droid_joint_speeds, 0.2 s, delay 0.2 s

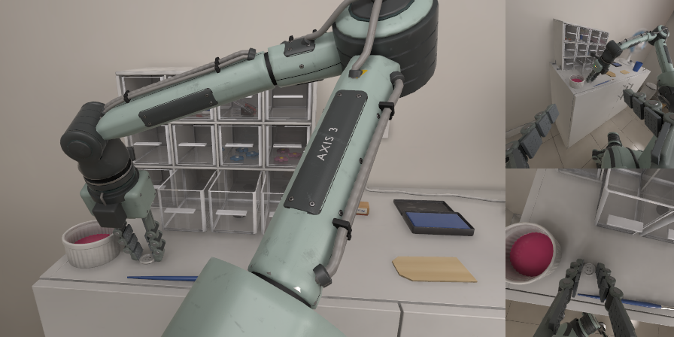R joints -15 129 23 125 99 -73 -85, 475 -342 23, 28 -29 -92, -71 -71 0, 27. L joints 57 30 -12 115 -75 85 12, 465 37 204, 7 -95 -32, -90 -20 40, 116. Torso joints 169. Camera -42 -172 339, 75 -58 -33, -62 -79 -2

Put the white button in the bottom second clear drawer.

[0.26, 0.01, 0.12, -0.31, 0.31, -0.33, -0.39, 0.87, 0.00, 0.00, 0.00, 0.00, 0.00, 0.00, 0.00, 0.00, 0.000]
